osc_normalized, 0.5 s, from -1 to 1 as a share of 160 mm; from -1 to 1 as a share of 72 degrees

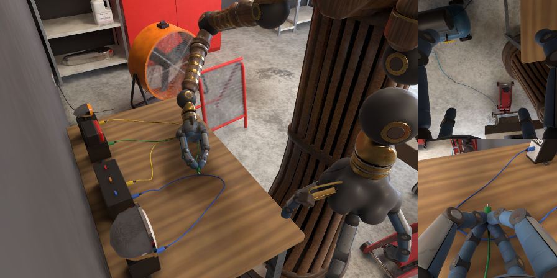R 432 -199 68, 36 79 -49, 49 -61 -62, 7, tips 0 -13 177, 12 0 176, 1 13 177, -13 -2 177. L 468 384 355, -1 0 -100, 46 -89 0, 195, tips 0 110 179, 110 0 179, 0 -110 179, -110 0 179. Camera 890 531 898, -44 -63 -63, -81 58 -1

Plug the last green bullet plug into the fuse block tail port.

[0.283, -0.276, 0.000, -0.020, 0.015, -0.267, 1.00, 0.000, 0.000, 0.000, 0.000, 0.000, 0.000, 0.000, 0.000, 0.000, 0.000, 0.000, 0.000, 0.004, -0.003, -0.001, 0.000, 0.000, 0.000, -1.00, 0.000, 0.000, 0.000, 0.000, 0.000, 0.000, 0.000, 0.000, 0.000, 0.000, 0.000, 0.000]
